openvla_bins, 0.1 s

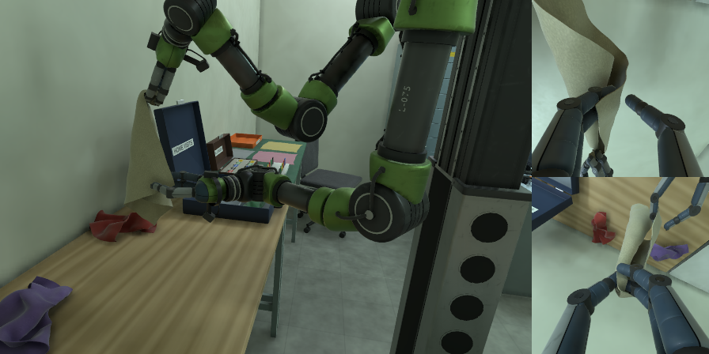R -255 -183 756, -47 75 46, 21 60 -77, 0, tips 0 -2 145, 12 4 147, -12 4 147. L -242 16 766, -99 -10 4, -7 31 -95, 13, tips 0 15 146, 12 -14 147, -12 -14 146. Base. Camera 1356, 5 -95 -31

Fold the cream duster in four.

128 128 128 128 128 128 0 128 128 128 128 128 128 128 128 128 128 128 128 128 128 128 26 128 128 128 128 128 128 128 128 128 128 128 128
